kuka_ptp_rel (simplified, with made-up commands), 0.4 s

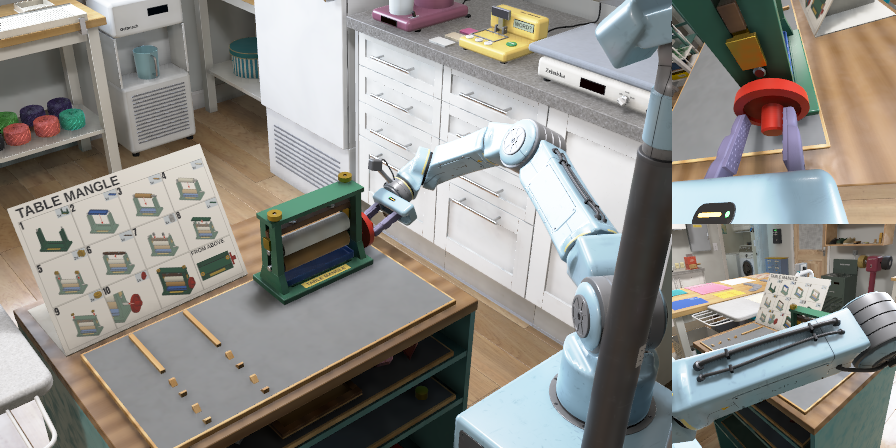R joints 32 74 34 60 7 91 32, 694 -18 74, -1 94 -34, 100 1 -1, 40. Torso joints 545. Base. Camera -486 949 1005, 68 -51 -52, -61 -79 -2

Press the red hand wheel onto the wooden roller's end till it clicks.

PTP_REL {A1 0.88, A2 0.23, A3 -0.34, A4 -2.19, A5 -1.41, A6 2.81, A7 -0.47}
GRIP(39.7)
